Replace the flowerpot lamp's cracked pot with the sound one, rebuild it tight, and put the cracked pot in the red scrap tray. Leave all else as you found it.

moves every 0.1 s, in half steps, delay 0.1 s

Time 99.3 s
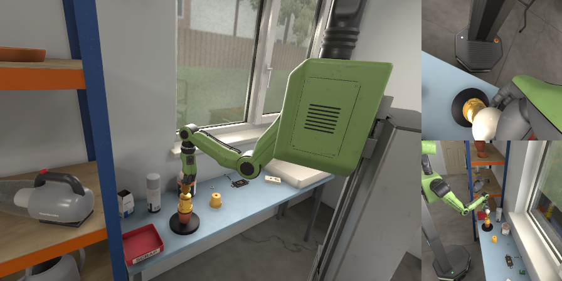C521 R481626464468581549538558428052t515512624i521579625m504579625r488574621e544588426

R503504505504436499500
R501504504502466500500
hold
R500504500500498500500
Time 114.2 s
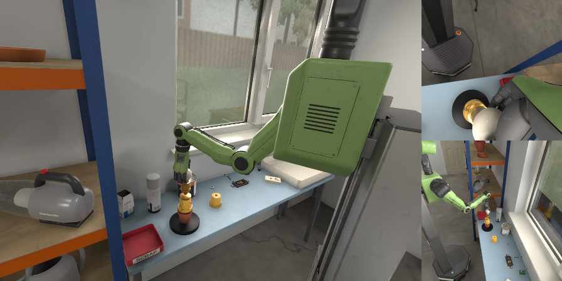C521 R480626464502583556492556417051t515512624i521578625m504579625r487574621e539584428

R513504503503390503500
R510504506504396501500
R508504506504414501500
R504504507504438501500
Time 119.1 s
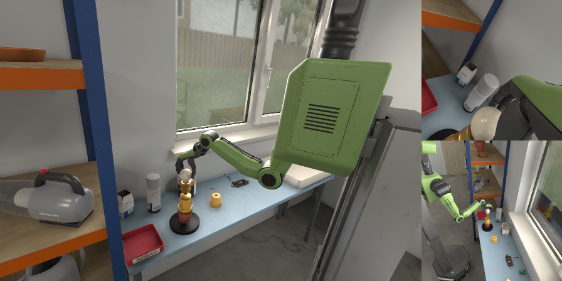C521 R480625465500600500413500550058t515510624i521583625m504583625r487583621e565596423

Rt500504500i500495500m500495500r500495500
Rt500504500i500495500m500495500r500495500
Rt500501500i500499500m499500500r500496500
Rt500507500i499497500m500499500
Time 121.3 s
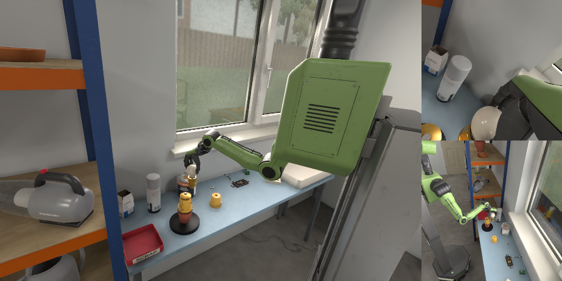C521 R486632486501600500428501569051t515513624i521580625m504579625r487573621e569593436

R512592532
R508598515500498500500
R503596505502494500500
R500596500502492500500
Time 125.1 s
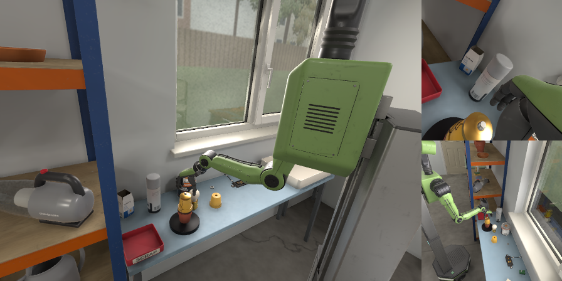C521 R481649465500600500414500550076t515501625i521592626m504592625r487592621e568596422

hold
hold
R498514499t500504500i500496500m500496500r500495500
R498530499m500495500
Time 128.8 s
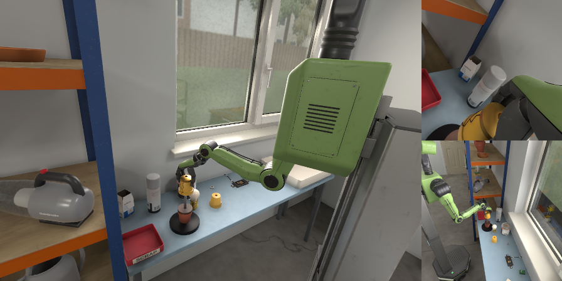C521 R480636464500600500413500550050t515514624i521579625m504579625r487573621e567596422

R534494514498512500500
R553510522498518499500
R572522532500522498500
R583528537500524500500
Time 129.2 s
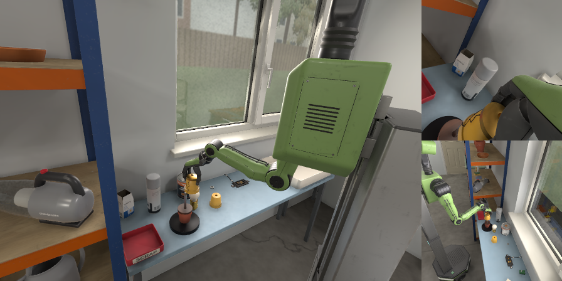C521 R489636468500600499419501558050t515514624i521579625m504579625r487573621e573597423

R587536536500524502500
R583546535502520501500
R569564529502512500500
R551580523502506500500
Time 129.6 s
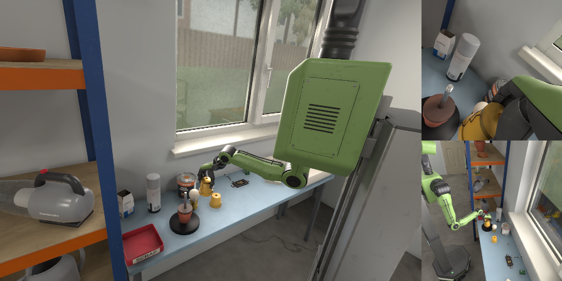C521 R506645475499600500429500570050t515514624i521579625m504579625r487573621e590596427

R530588515
R516592508500498500500
R505592503500494500500
R502592500500494500500
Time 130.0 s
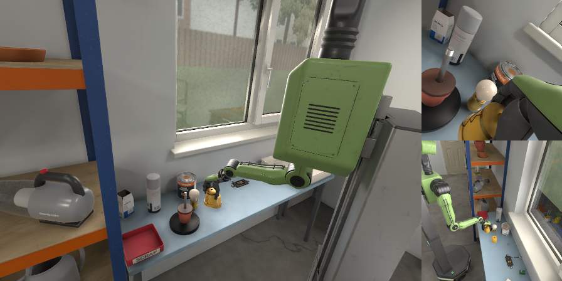C521 R512664478500600500429500570050t515514624i521579625m504579625r487573621e593596428

R500588500500494500500
R500582500500496500500
R500562502502496500500
R500542500
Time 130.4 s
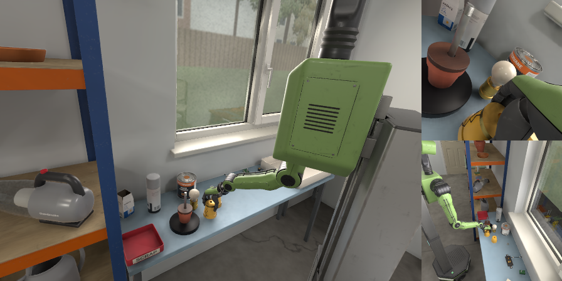C521 R512683478500600500426500568050t515514624i521579625m504579625r487573621e585596428

R500522500
hold
R502502500500500500500
hold
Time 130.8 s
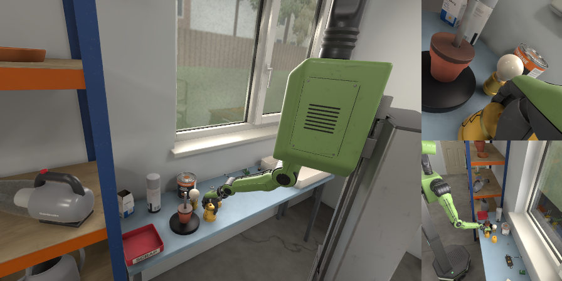C521 R512687478499600501426499567050t515513624i521579625m504579625r487573621e581596429

Rt499512499i500494500m501496499
Rt500504500i500498500m500499500
Rt500499500i500501500m500501500r500501500
Rt500498500i500502500m500502500r500503500
R502498500t500497500i500503500m500503500r500504500
R502482500500502500500t500496500i500504500m500504500r500505500
R500464500t500490500i500511500m500511500r500517500
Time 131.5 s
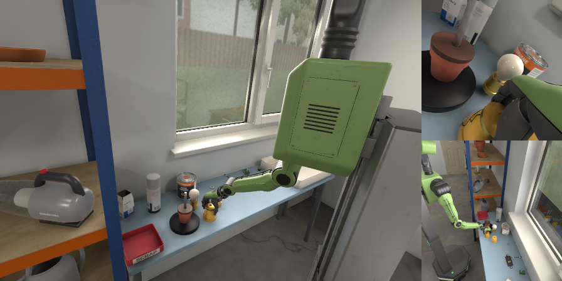C521 R512687478499600500426499567055t515511624i521581625m504581626r487575621e581596429

R500448502500502500500
R504442507500504500500t500494500
R506458525500508500500
R511482547500512498500
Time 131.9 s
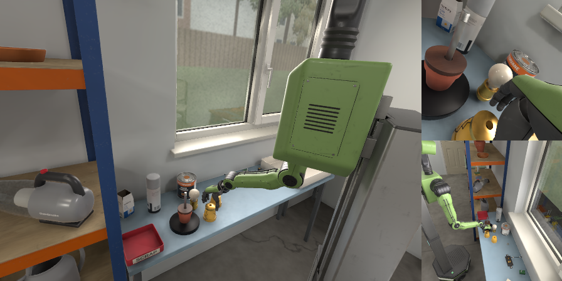C521 R513677479499600501427499568075t515502624i522592626m504592626r487591622e588596428

R518500568500518498500
R524508583500522498500
R525512587500524500500
R525512585500524500500
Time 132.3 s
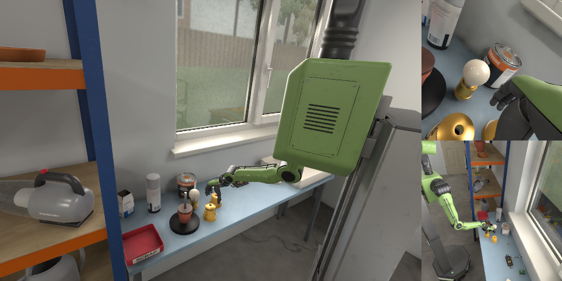C521 R516676492501600500436500577075t515501624i522592625m504592626r487592621e587594436

R520508565500520500500
R513504544500514500500
R508500523
hold
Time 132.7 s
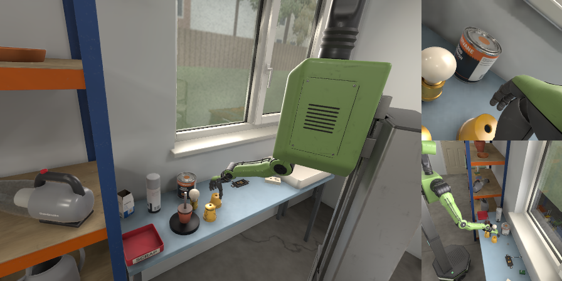C521 R520678505500600500448501585075t515501624i522592625m504592626r487592621e582592444

hold
hold
R500520500500498500500t500505500i499496500m500496500r500495500
R500538502500496500500m500495500
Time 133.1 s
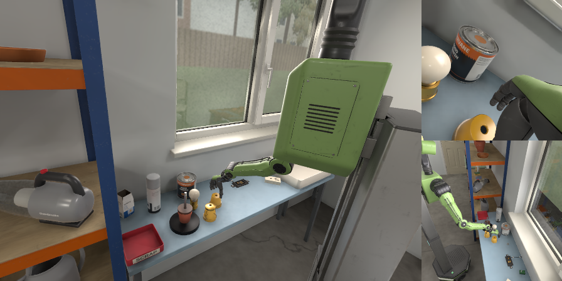C521 R521677506500600500448500586075t515501624i522592625m504592626r487592621e582591445

R498544500500496502500t500505500i500495500
R500538500t500504500i500498500m500499500
R500522500500498500500t500509500i500496500m500498500
Rt500501500i500499500m500499500
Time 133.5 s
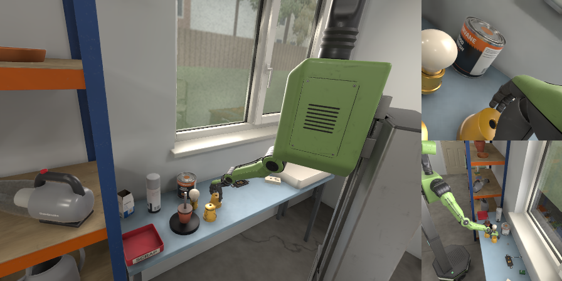C521 R521686506500600500446500584066t515507624i521587625m504588626r487588621e574590446

Rt500498500
Ri500501500
R502500500t500504500i500496500m500496500r500496500
Rt500505500m500495500r500495500
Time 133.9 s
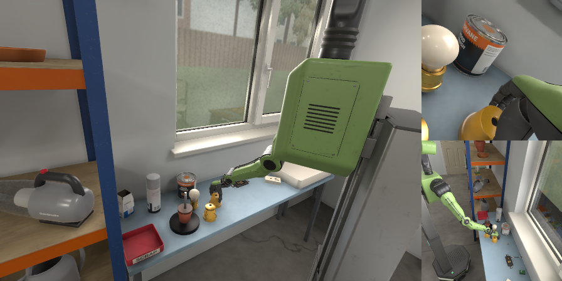C521 R521687506500600500446500584063t515508624i521586625m504587626r487587621e572590447

Ri500495500m500495500r500495500
Rt500504500i500495500m500495500r500495500
Rt500504500i500495500m500495500r500495500
Rt500499500i500501500m500495500r500495500
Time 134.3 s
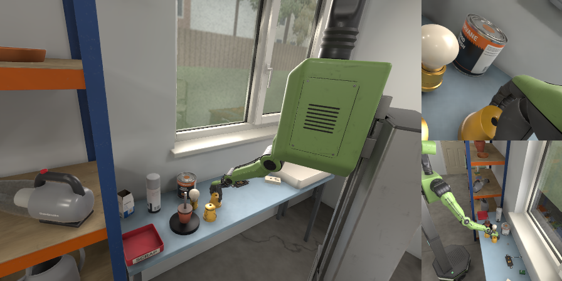C521 R521687506500600500446500584054t515512624i521582626m504581626r487582621e573590447

Rt500503500i500499500m500499500r500495500
Rt500509499i500496499m500499499
Rt501516498i500492499m500498499
Ri500492499m500496499
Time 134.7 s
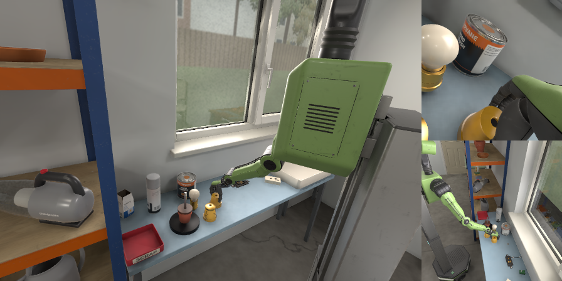C521 R521687506500600500446500584053t515512624i521580625m504580626r487576622e573590447

R500498500t501515498i500491499m500494499r500498500
R500484500i499490499m500493499
R502470500500502500500
R501462498500504500500
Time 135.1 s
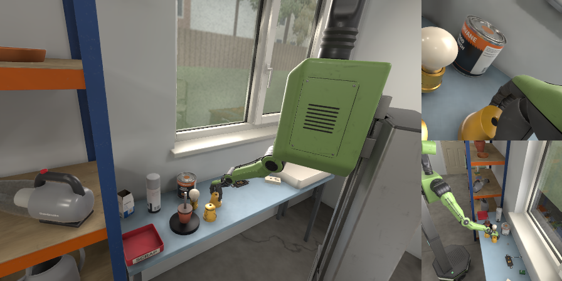C521 R521685506500600500446500584051t515514624i521580625m504580625r487574622e574590446

R501466498
R500480498500502500500
hold
R498500500
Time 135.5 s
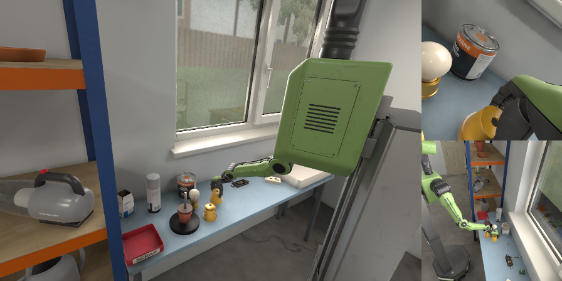C521 R521679506500600500448500585051t515514624i521580625m504579625r487574622e581591445

R498500500
hold
hold
R500480498500502500500
R498460499500504500500
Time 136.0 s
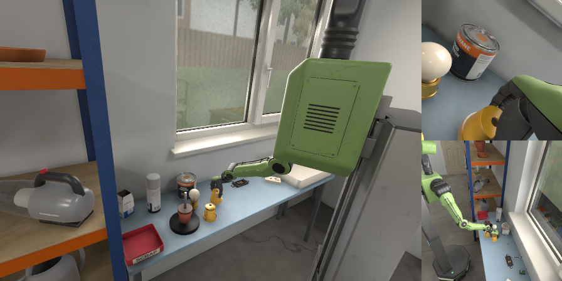C521 R521679506500600500448500585051t515514624i521580625m504579625r487574622e581591445

R495436497500506500500
R491420490500506498500
R477414475500500498500
R461420460500492498500
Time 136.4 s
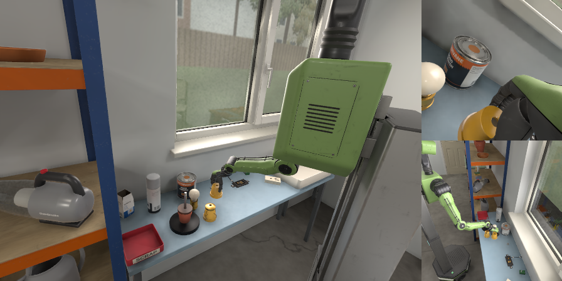C521 R520667506500600500451500587051t515514624i521580625m504579625r487574622e588591444

R444434446499482496500
R434448434499474496500t499515498i500491499
R431454428500472498500
R429454427498472499500
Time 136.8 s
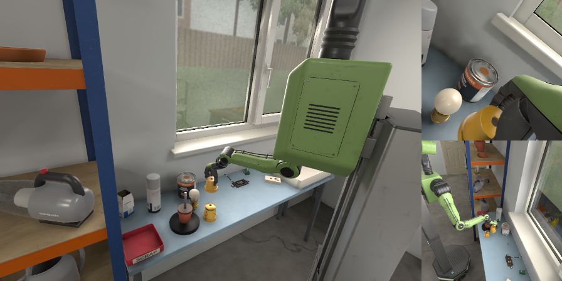C521 R510652495503600500442502581051t515514624i521580625m504579625r487574622e587593440

R429454427498472500500
R431456426499472502500
R431456428499472502500
R431456428499472502500
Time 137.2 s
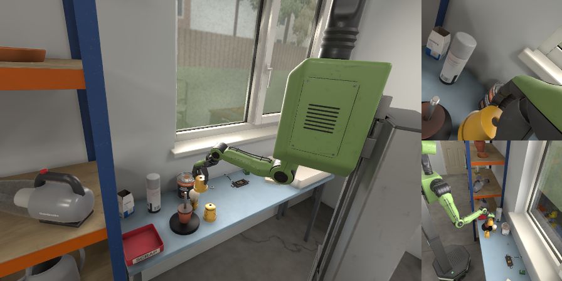C521 R495643480503600500426502568051t514514624i521580625m504580626r487574622e579596432

R439464437499474504500
R452474446501478504500
R466502463500486502500t502515498
R480534478499492502500
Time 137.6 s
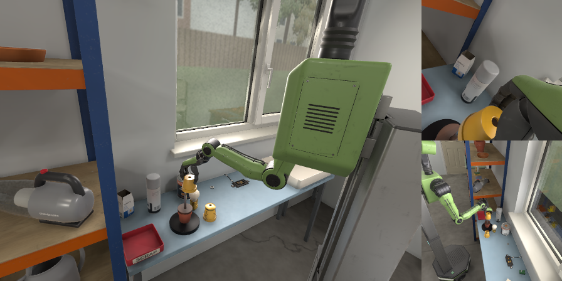C521 R483635467501600501415500552051t514514624i521580625m504580626r487574622e569596424

R491566490
R497578495500498500500
R500568498
R500546500
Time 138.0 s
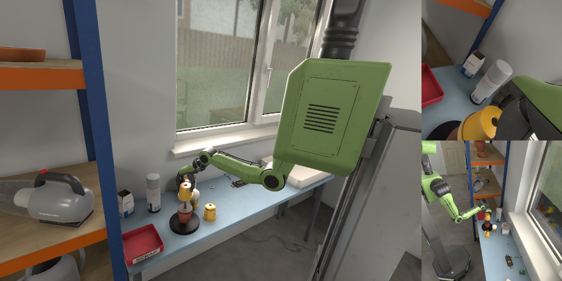C521 R480646464500600500413500549051t515514624i521580625m504579626r487574622e567596421

R502524500
hold
hold
hold
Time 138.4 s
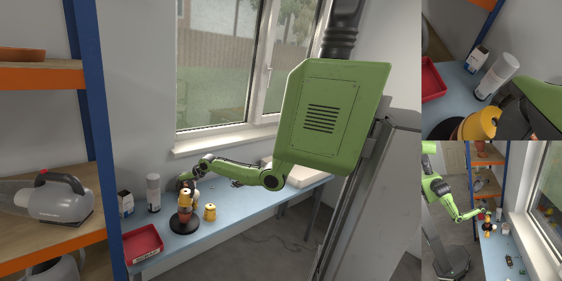C521 R480653464500600500413500549051t515514624i521580625m504579626r487574622e567596421

R498502500
R499504502
R498504500
R500504500
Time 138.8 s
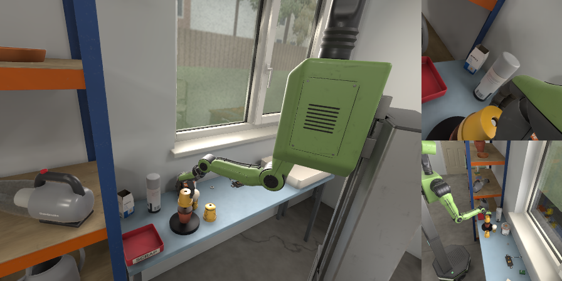C521 R480654464500600500413500549051t515514624i521580625m504579626r487574622e567596421

R500508500
R500512500
R500512500
R500510500
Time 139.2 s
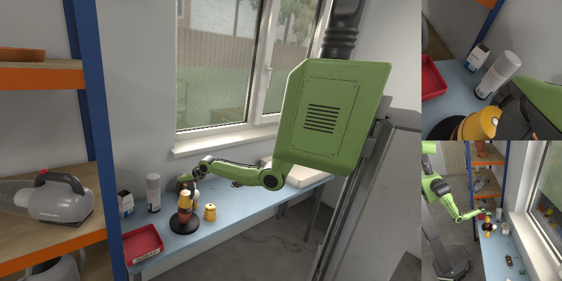C521 R480656464500600500413500549051t515514624i521580625m504579626r487574622e567596422

hold
hold
hold
R500510500t500512499i499492500m501495499
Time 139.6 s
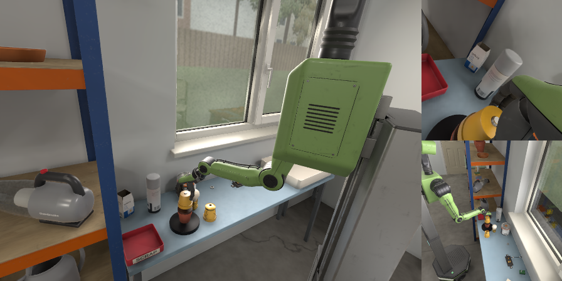C521 R480657464500600500413500549051t515514624i521580625m504579626r487574622e566596422

R500522500t500510499i499493500
R500524500t500509499i500494500
R500520500t500509499i500495499m501496499
R500512498t500508499
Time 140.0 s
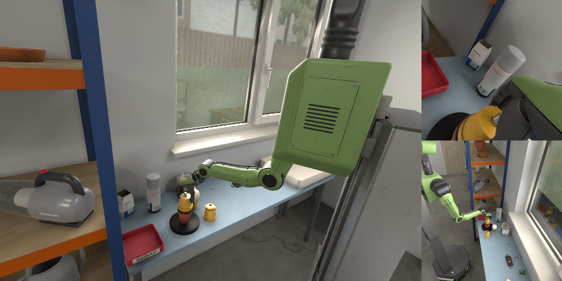C521 R480661464500600500413500549051t515513624i521580626m504579626r487574622e566596422

hold
Rt500507500i499496500
hold
Rt500506500i500497500m500498500
Rt500502500i500499500m500499500
Rt500499500i500501500m500501500r500501500
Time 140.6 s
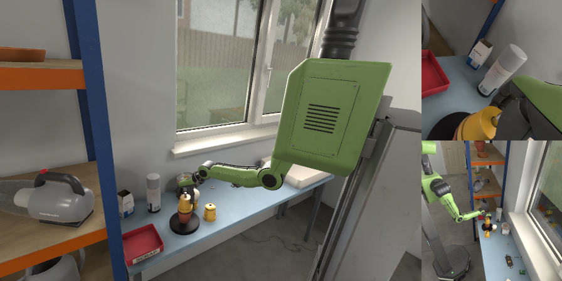C521 R480662464500600500413500549052t515512624i521580626m505579626r487574622e565596422

Rt500498500i500502500m500502500r500503500
Rt500497500i500504500m500504500r500504500
Rt500496500i500505500m500505500r500505500
Rt500490500i500511500m500511500r500517500
Ri500509500
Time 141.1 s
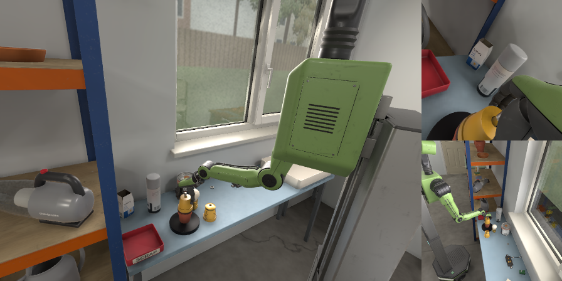C521 R480662464500600500413500549061t515508625i521585626m505584626r487578622e565596422

hold
hold
hold
hold
R500494500
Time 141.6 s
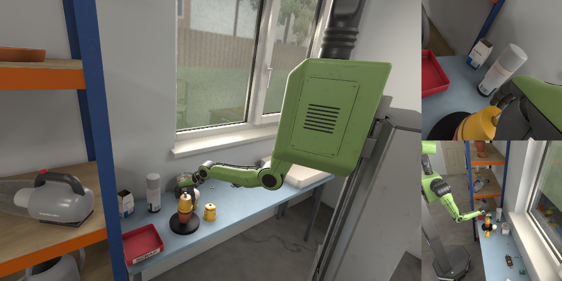C521 R480662464500600500413500549077t515500624i521592626m505592626r487593622e565596422

R500478500
R500460500t500501500
R505446503
R512444505500504500500
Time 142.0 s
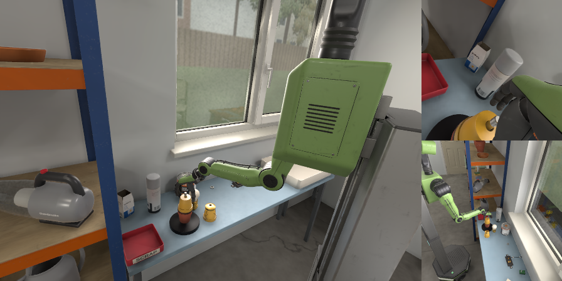C521 R480656464500600500413500549077t515501624i521592626m505592626r487593622e566596422

R532468513500510500500
R553498522498514500500
R574518532498520499500
R588526538500524498500
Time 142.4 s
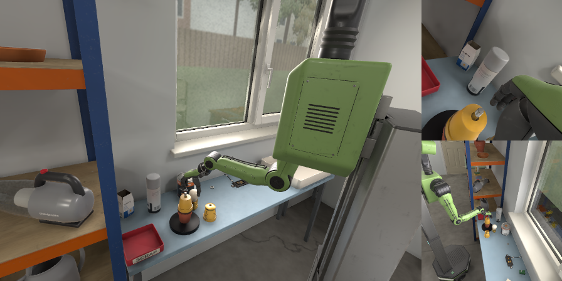C521 R488651468500600500417500556076t515501624i521592626m505592626r487593622e573597422

R594532541500522500500
R592540539500520500500
R574558532500514500500
R551574525500508500500
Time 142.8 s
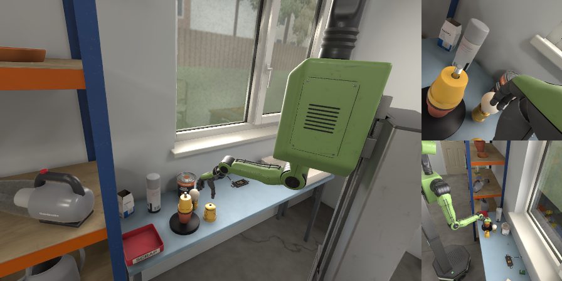C521 R507659476500600500427500568076t515501624i521592626m505592626r487593622e588597426

R528566514
R510548506
R500524502502498500500
R500508500
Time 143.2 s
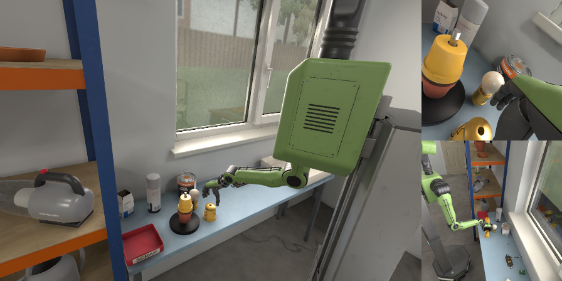C521 R512671478500600499428500570076t515501624i521592626m505592626r487593622e590596428

hold
hold
R500516500500500500500t500504500i500497500m499496500r500496500
R500534498500498500500i500496500m499495500r500495500
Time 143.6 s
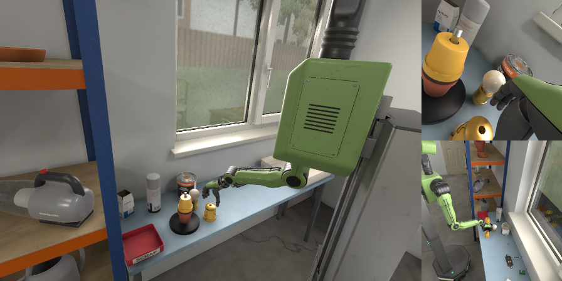C521 R512672478500600500428500569076t515501624i521592626m505592626r487593622e590596428

R498542499t500504500i500496500r500495500
R500538500500498500500t500504500i500496500m500496500r500496500
R500524500t500501500i500499500m500499500
Rt500506500i500497500m500498500
